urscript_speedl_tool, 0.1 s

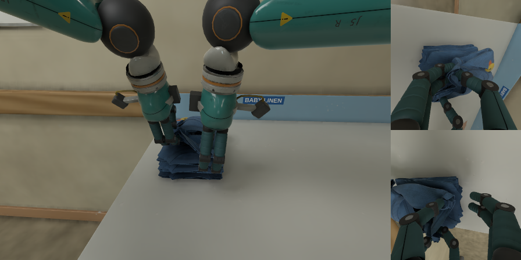R 28 192 315, -7 97 25, -7 25 -97, 47, tips 0 -31 146, 12 34 147, -12 32 147. L -53 177 375, 16 87 46, 6 -48 88, 0, tips 0 5 141, 12 -9 145, -12 -9 145. Base. Head 0 24. Camera 1073, 0 41 91, 100 0 0

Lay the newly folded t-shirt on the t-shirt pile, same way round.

speedl(in_tool([0.000, 0.005, -0.072, -0.01, -0.17, 0.00]), a=5) # right
rq_move(166) # right
set_thumb([0.000, 0.000, 0.000]) # right
set_index([0.000, 0.000, 0.000]) # right
set_middle([0.000, 0.000, 0.000]) # right
speedl(in_tool([0.000, 0.000, 0.000, 0.00, 0.00, 0.00]), a=5) # left
rq_move(255) # left
set_thumb([0.000, 0.000, 0.000]) # left
set_index([0.000, 0.000, 0.000]) # left
set_middle([0.000, 0.000, 0.000]) # left
set_base([0.000, 0.000, 0.00])
set_head([0.00, 0.00])
